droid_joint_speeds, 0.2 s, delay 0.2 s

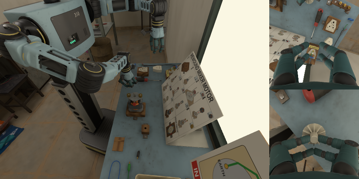R joints 66 0 -106 90 -115 75 -70, 313 82 38, 0 0 -100, 97 -24 0, 12, tips 19 -14 108, 19 14 108, -19 5 108, -19 -6 108. L joints 84 56 -81 107 88 -94 -6, 463 229 250, 0 -1 -100, -55 84 0, 24, tips 19 20 131, 19 -20 131, -19 -20 131, -19 21 131. Torso joints 778. Base. Camera 611 -478 619, -29 65 -70, 94 34 -7

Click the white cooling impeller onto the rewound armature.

[0.00, 0.00, 0.00, 0.00, 0.00, 0.00, 0.00, 1.00, 0.000, 0.000, 0.000, 0.000, 0.000, 0.000, 0.000, 0.000, 0.000, 0.000, 0.000, 0.000, 0.00, 0.00, 0.00, 0.00, 0.00, 0.00, 0.00, 0.78, 0.000, 0.000, 0.000, 0.000, 0.000, 0.000, 0.000, 0.000, 0.000, 0.000, 0.000, 0.000, 0.000, 0.000, 0.000, 0.00]
